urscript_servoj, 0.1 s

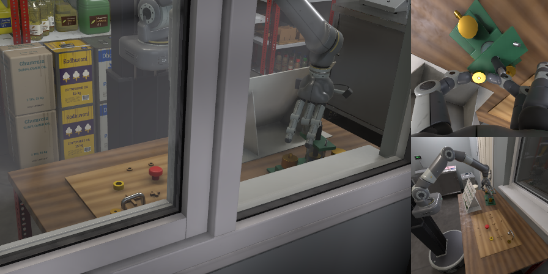R joints -20 48 -6 77 -13 66 55, 691 186 954, 0 0 -100, 51 -86 0, 30, tips 0 -28 158, 30 121 160, 0 25 161, -30 121 160. Torso joints 803. Base. Camera 1800 -945 1641, -75 51 -43, 54 84 6
servoj([-0.3529, 0.8322, -0.1046, 1.3423, -0.2191, 1.1433, 0.9514])
rq_move(206)
set_thumb([0.000, -0.028, 0.158])
set_index([0.030, 0.121, 0.160])
set_middle([0.000, 0.025, 0.161])
set_ring([-0.030, 0.121, 0.160])
set_torso([0.803])
set_base([0.000, 0.000, 0.0000])

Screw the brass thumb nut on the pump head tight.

servoj([-0.3529, 0.8331, -0.1063, 1.3413, -0.2156, 1.1444, 0.9575])
rq_move(205)
set_index([0.030, 0.124, 0.158])
set_middle([0.000, 0.025, 0.160])
set_ring([-0.030, 0.123, 0.158])
set_base([0.000, 0.000, 0.0001])
